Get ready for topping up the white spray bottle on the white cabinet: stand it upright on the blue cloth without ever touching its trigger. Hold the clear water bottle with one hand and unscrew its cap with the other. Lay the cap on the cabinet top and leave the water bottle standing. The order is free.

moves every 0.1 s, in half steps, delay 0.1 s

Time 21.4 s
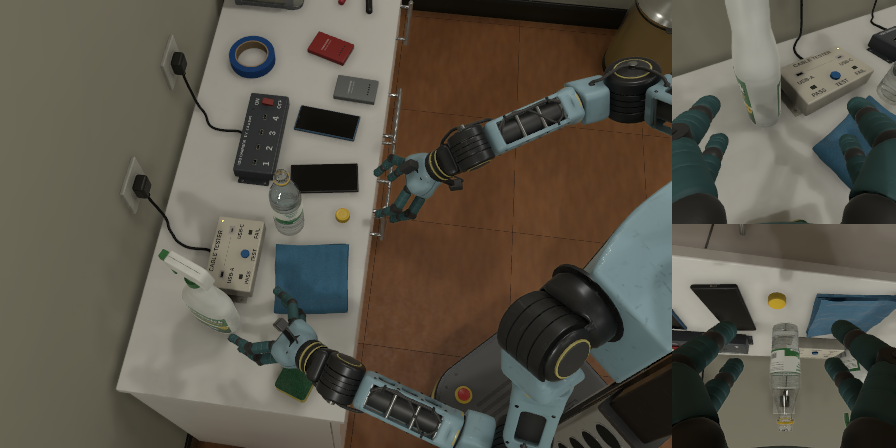C565 R521797405437578500500501400076t518454631i519546631m481545631r481455631e626748429 L457803342432545558565500576102t518559631i519441631m481441631r481559631e566780281

R562460496
R540476497
hold
L500498498500498500500
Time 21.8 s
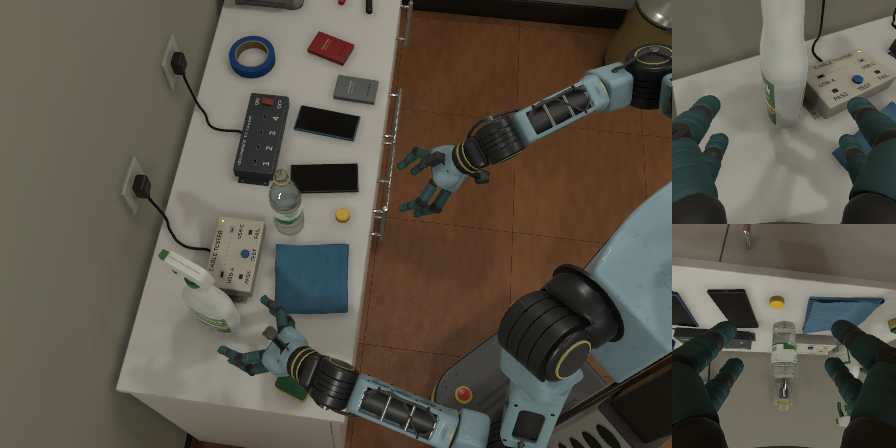C565 R530791405437578500500501400076t518454631i519546631m481545631r481455631e635746435 L453803338429545554561500579102t518559631i519441631m481441631r481559631e564781283

R504498500
hold
L504498500
L502498502t500495500i500504500m500505500r500495500
L496500506
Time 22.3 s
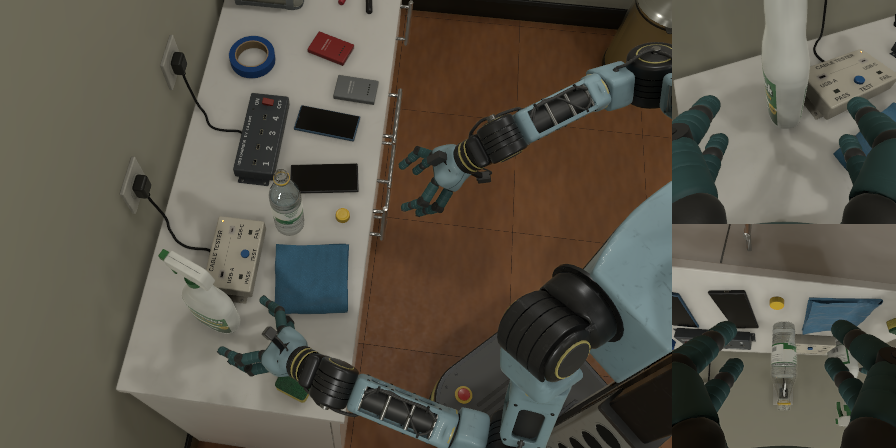C565 R531791405437578500501500400076t518454631i519546631m481545631r481455631e636746435 L453803338429545554560500580102t518559631i519441631m481441631r481559631e565781283

L488502512t500495500i500504500
L471508523t500495500i500504500m500504500r500496500
L455512534t500495500i500504500m500504500r500496500
L440516548t500495500i500504500m500504500r500496500
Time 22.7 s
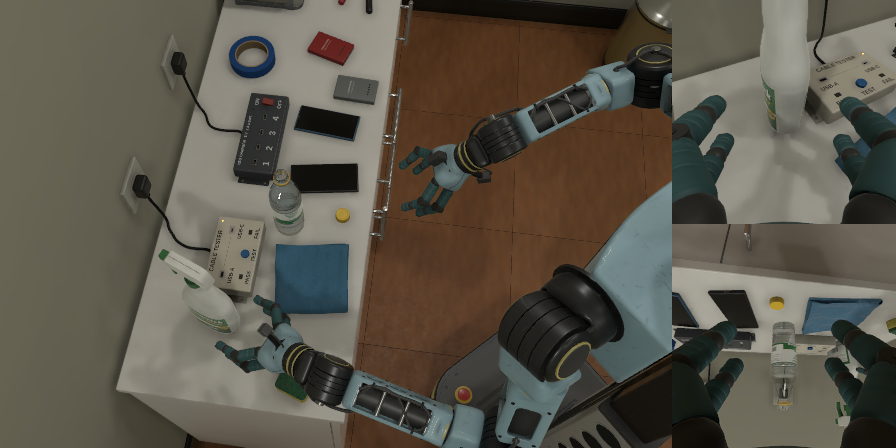C565 R531791405437578500501500400076t518454631i519546631m481545631r481455631e636746435 L450804340429545554560500580090t518552631i519446631m481447631r481553631e562782285

L432518554t500495500i500504500m500504500r500496500
L432518554t500495500i500504500m500504500r500496500
L438516550t500495500i500504500m500504500r500496500
L453510538t500495500i500504500m500504500r500496500
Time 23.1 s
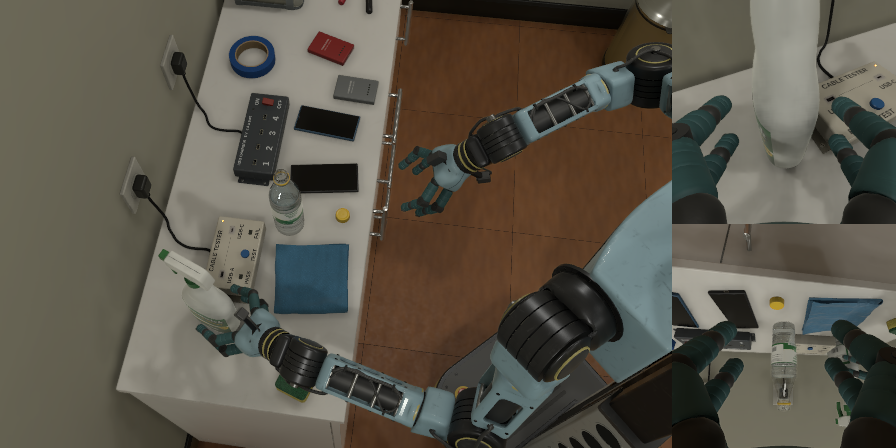C565 R531791405437578500501500400076t518454631i519546631m481545631r481455631e636746435 L439807349429545554560500580079t519545631i519450631m481451631r481549631e551783292

L467506527t500495500i500504500m500504500r500496500
L484502513t500495500i500504500m500504500r500496500
L494500506t500495500i500504500m500504500r500496500
Lt500495500i500504500m500505500r500495500
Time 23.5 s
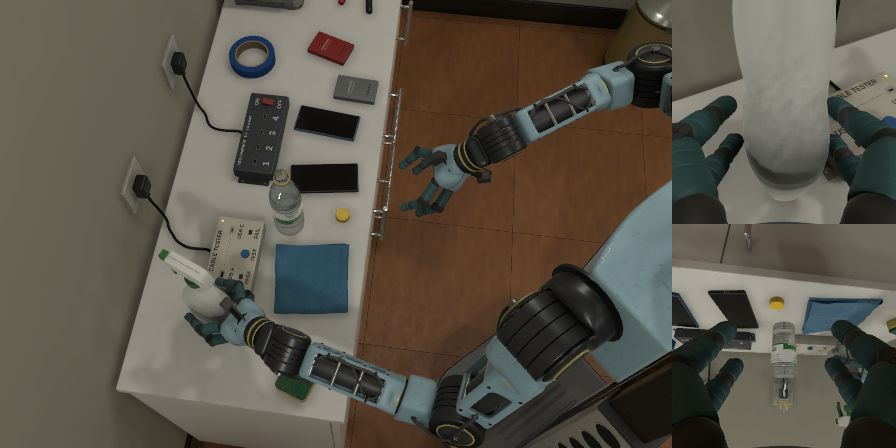C565 R531791405437578500501500400076t518454631i519546631m481545631r481455631e636746435 L433809353429545554560500580069t519539631i519455631m481456631r481544631e544783297

Lt500495500i500504500m500505500
Lt500495500i500504500m500505500r500495500
Lt500495500i500504500m500505500r500495500
Lt500495500i500504500m500505500r500495500
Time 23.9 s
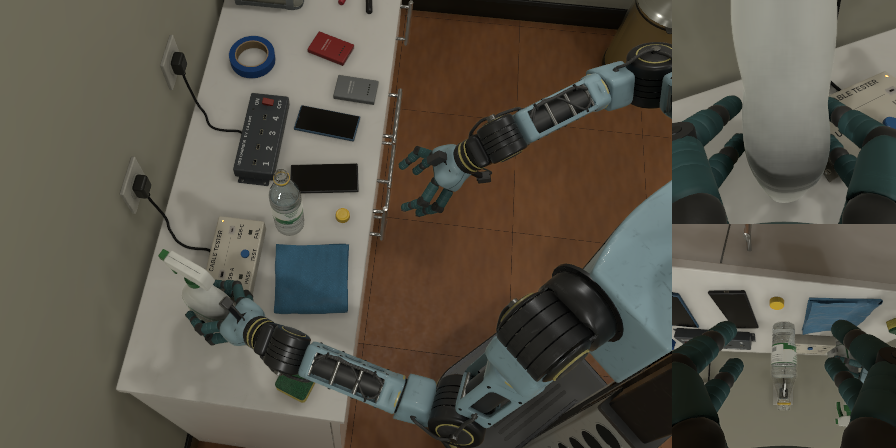C565 R531791405437578500501500400076t518454631i519546631m481545631r481455631e636746435 L433809353429545554560500580059t519534631i519458631m481460631r481540631e544783297

Lt500501500i500505500m500505500r500495500
Lt500501500i500505500m500505500r500495500
Li500505500m500500499r500495500
Lt500498500i500501500m500501500r500498500
L504496500t500493499i500508499m500509499r500491499
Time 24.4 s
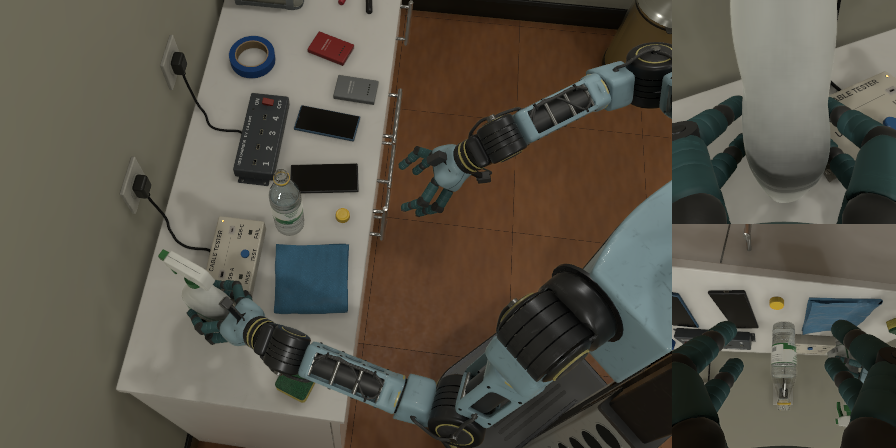C565 R531791405437578500501500400076t518454631i519546631m481545631r481455631e636746435 L433809353429545554560500580054t519533631i519463631m481464631r481535631e544783297

L502488500t500488498i500517497m500518497r500483497
L502476500t500486497i500522496m500522496r500479495
L502454500
L504434500
L504434498t500488497
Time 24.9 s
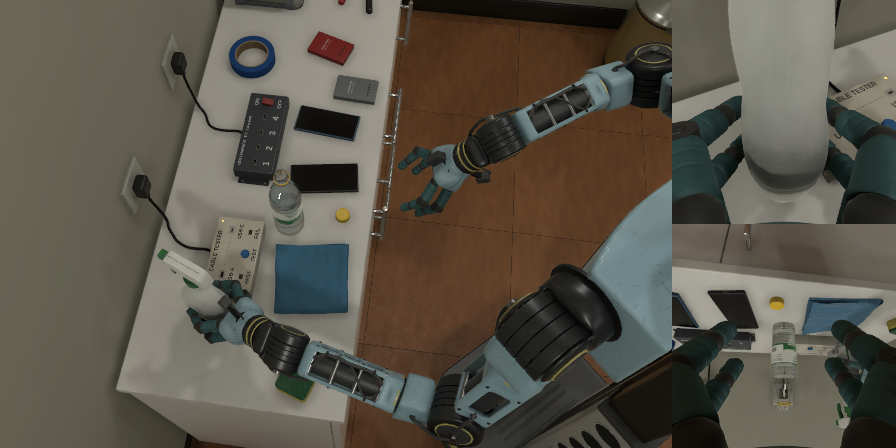C565 R531791405437578500501500400076t518454631i519546631m481545631r481455631e636746435 L433808353429546553560500580050t518531631i519464631m481465631r481533631e544783297

L506442498
L504462498
hold
hold
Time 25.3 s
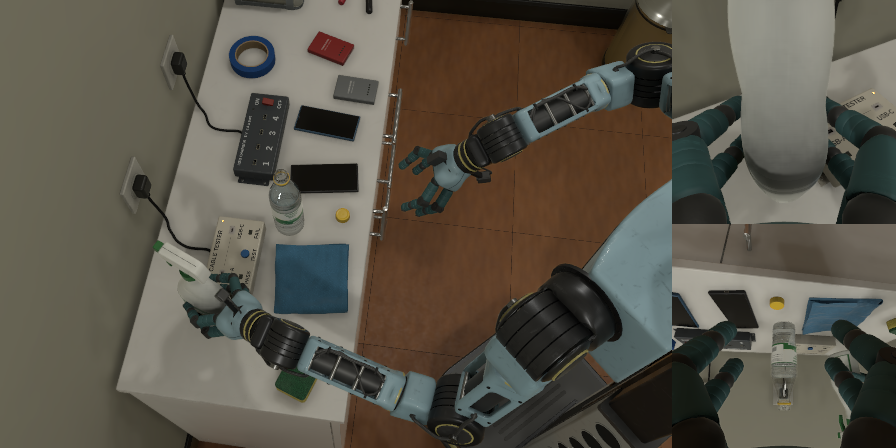C565 R531791405437578500501500400076t518454631i519546631m481545631r481455631e636746435 L433798353429546553560500580050t518531631i519464631m481465631r481533631e544782297

hold
hold
L516484499500502500500
L528474497500506500500
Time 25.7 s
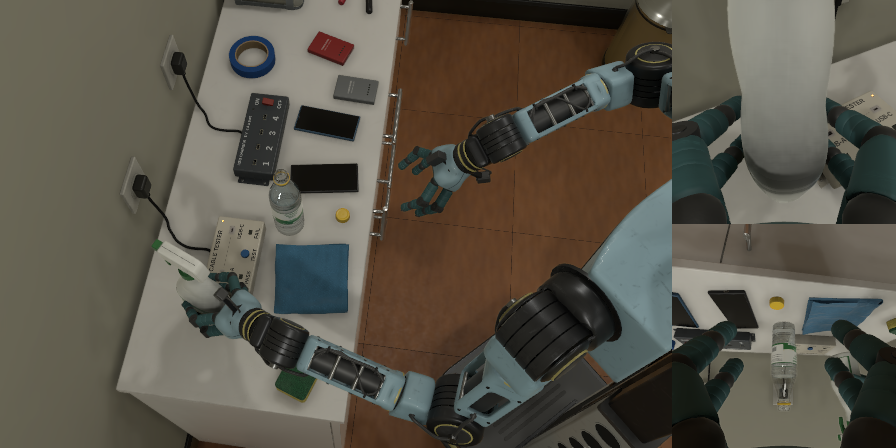C565 R531791405437578500501500400076t518454631i519546631m481545631r481455631e636746435 L433798353429546554560500580050t518531631i519464631m481465631r481533631e544782297

L556458500500512502500
L584450507500518502500
L609458524500524502500
L627474540500528500500
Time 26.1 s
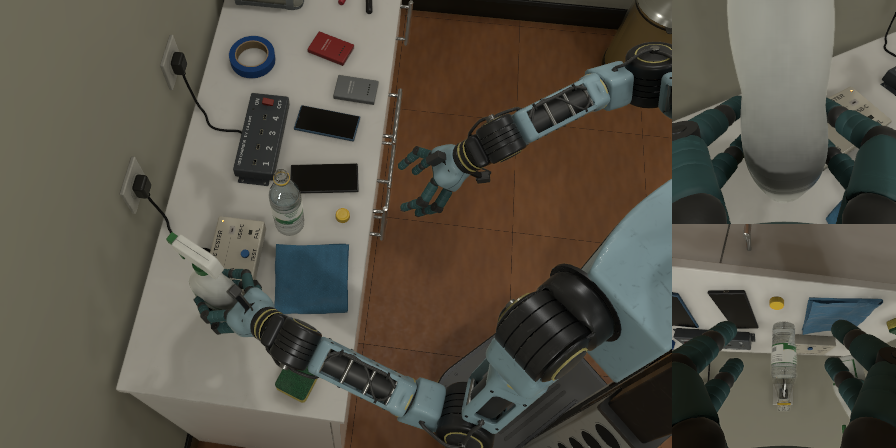C565 R531791405437578500501500400076t518454631i519546631m481545631r481455631e636746435 L441792354432546558565500576050t518530631i519464631m481465631r481533631e547783294

L634494553500530500500
L636510559502530500500e567500470
L634524563502530500500e565496472
L628536560502530500500
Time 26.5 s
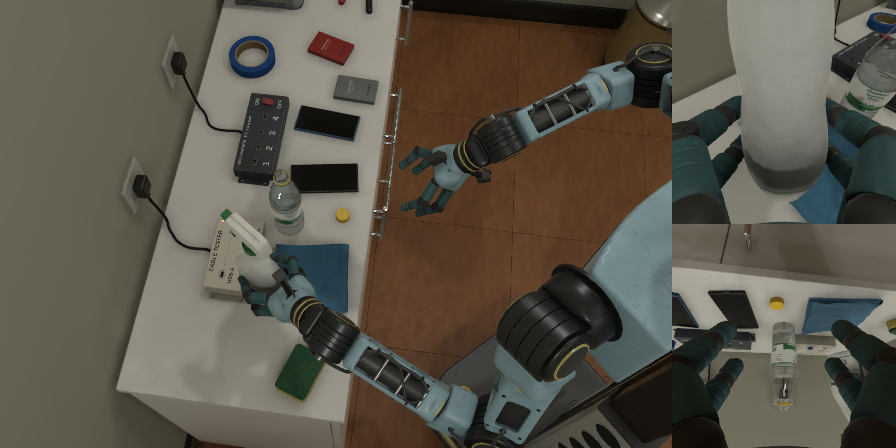C565 R531791405437578500501500400076t518454631i519546631m481545631r481455631e636746435 L462792362442546568576501565050t518531631i519464631m481465631r481533631e559783289

L610552552500526500500
L587564539500520500500
L555564524
L530556511
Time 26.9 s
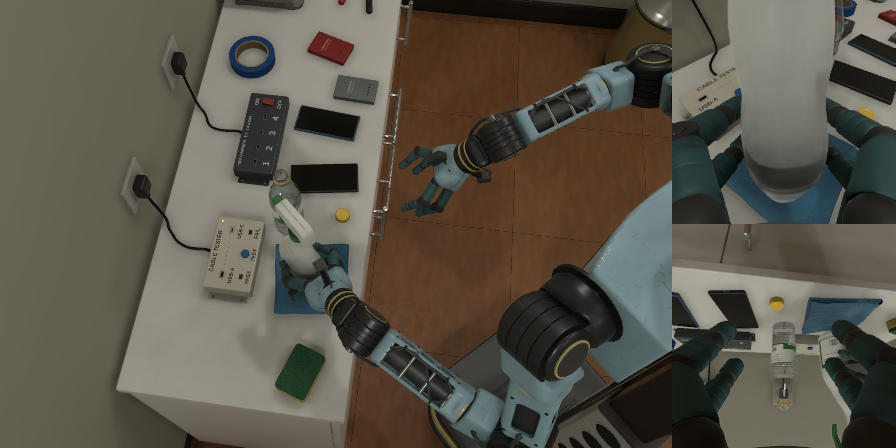C565 R531791405437578500501500400076t518454631i519546631m481545631r481455631e636746435 L479801371451545575584501554050t518531631i519464631m481465631r481533631e568782286

L512538502
L506522500
L504510498
hold
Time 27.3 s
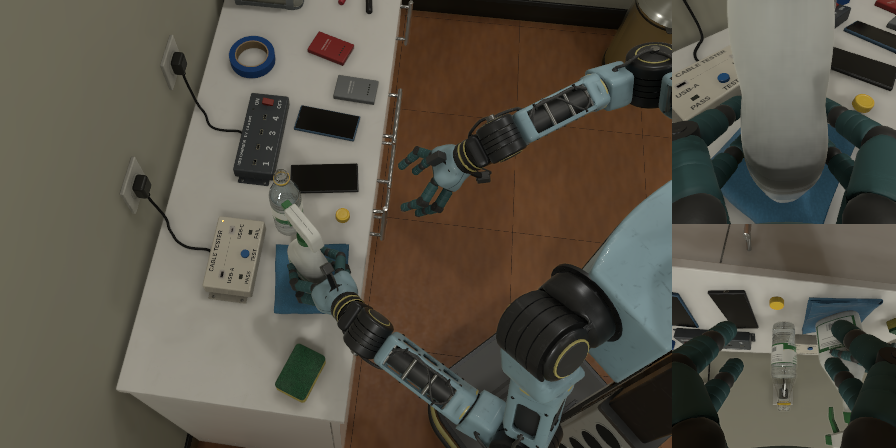C565 R531791405437578500501500400076t518454631i519546631m481545631r481455631e636746435 L481808372453545575585500553050t518531631i519464631m481465631r481533631e569782285

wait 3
L504498498t500494499i500511498m500511498r500490498
Lt500500501i500499500m500499500r500499500
L504498496t500502500i500498500m500498500r500502500
L506498494t500504500i500496500m500496500r500504500
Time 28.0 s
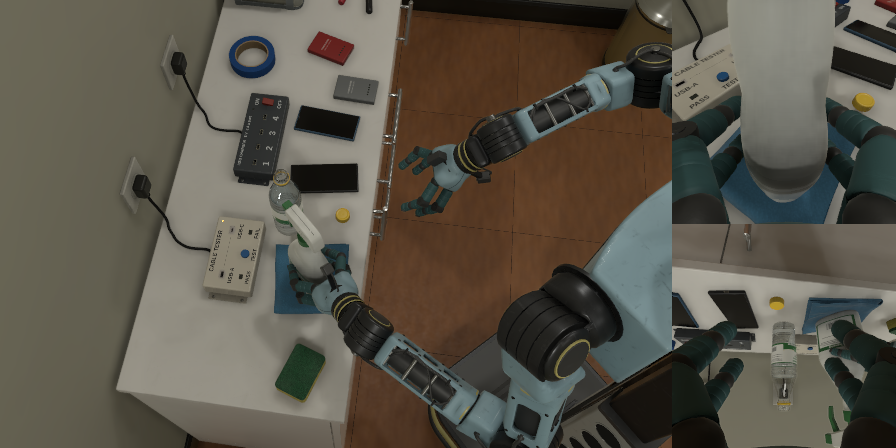C565 R531791405437578500501500400076t518454631i519546631m481545631r481455631e636746435 L481808372453545576585501553053t518532631i519463631m481464631r481533631e569782285

L508498490t500512500i500491500m500491500r500511500
L511496484t500523500i500479500m500479500r500522500
L517494475t500524500i500479500m500479500r500524500
L525490463i500486499r500517499
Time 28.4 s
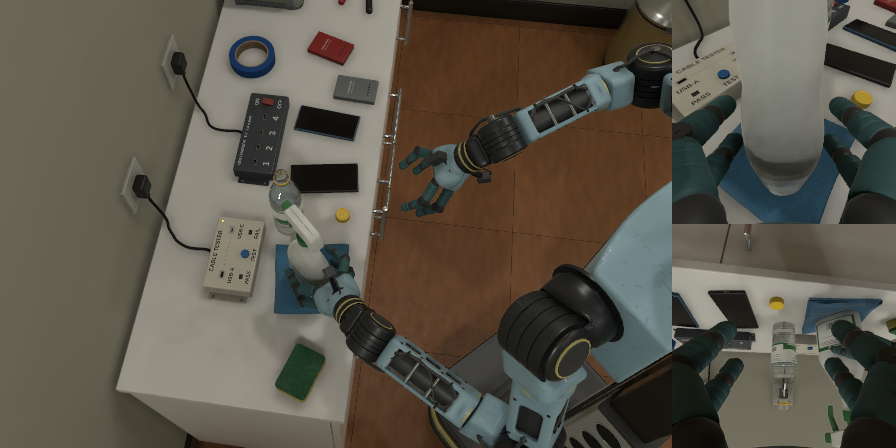C565 R531791405437578500501500400076t518454631i519546631m481545631r481455631e636746435 L482808370453545576585500553084t518549632i519449632m481450632r481548632e570781284

L536486447i500494499
L542482433
L547480424r500501500
L549480424
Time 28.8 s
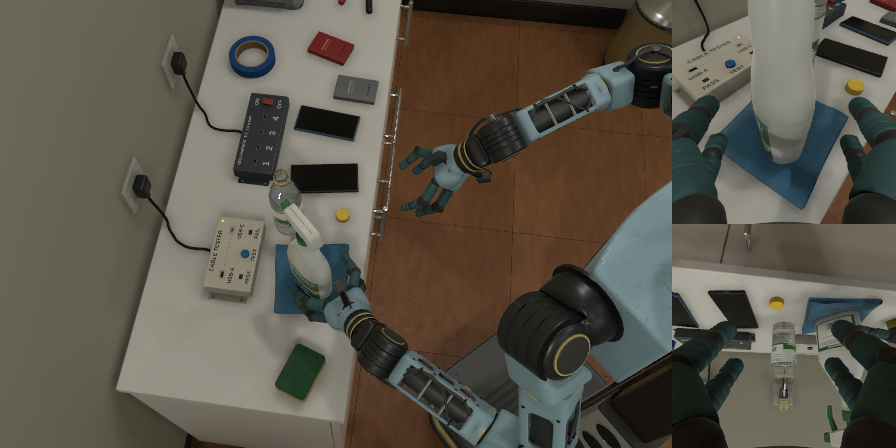C565 R531791405437578500501500400076t518454631i519546631m481545631r481455631e636746435 L487806362453546575585501553104t518560631i519440631m481440631r481560631e575777277

L544482431
L538486443
L527488459
L519492473
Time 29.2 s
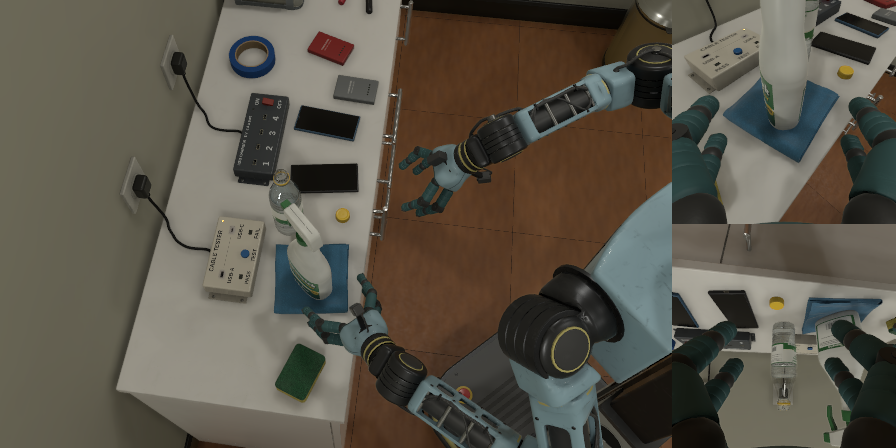C565 R531791405437578500501500400076t518454631i519546631m481545631r481455631e636746435 L494803351453546575585501553104t518560631i519440631m481440631r481560631e582768266

L511496484
L506498492
hold
hold
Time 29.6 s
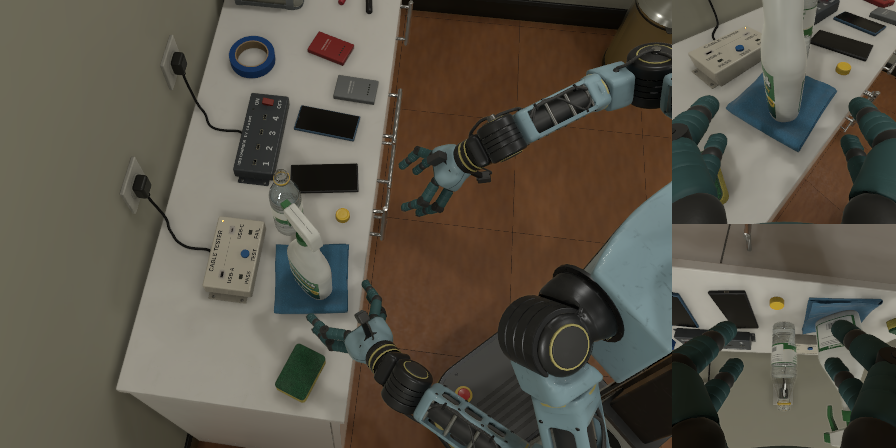C565 R531791405437578500501500400076t518454631i519546631m481545631r481455631e636746435 L496803348453546576585500553104t518560631i519440631m481440631r481560631e584764263

hold
hold
hold
hold
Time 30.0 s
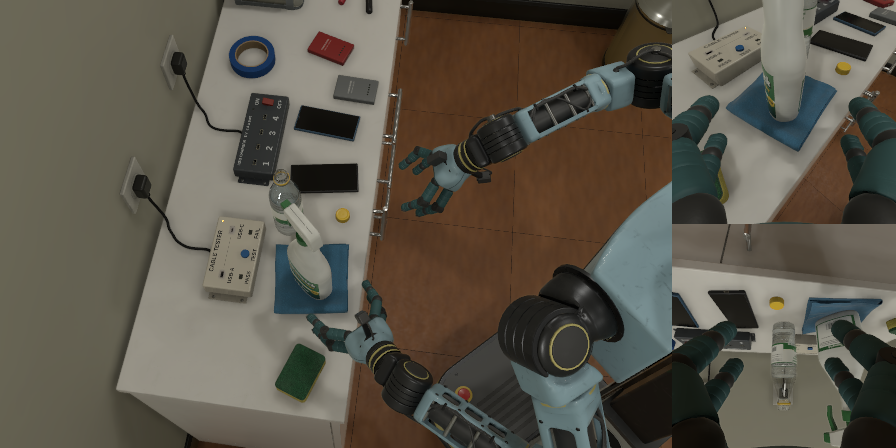C565 R531791405437578500501500400076t518454631i519546631m481545631r481455631e636746435 L496803348453546576585500553104t518560631i519440631m481440631r481560631e584764263

hold
hold
hold
hold
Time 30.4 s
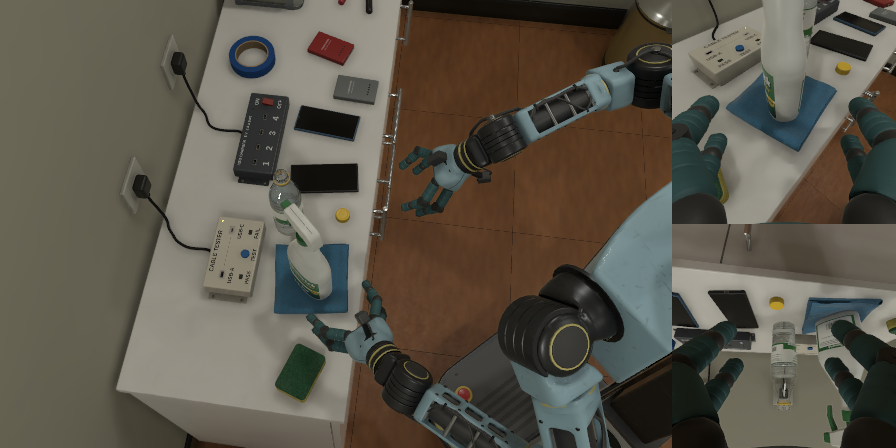C565 R531791405437578500501500400076t518454631i519546631m481545631r481455631e636746435 L496803348453545576585500553104t518560631i519440631m481440631r481560631e584764263

done
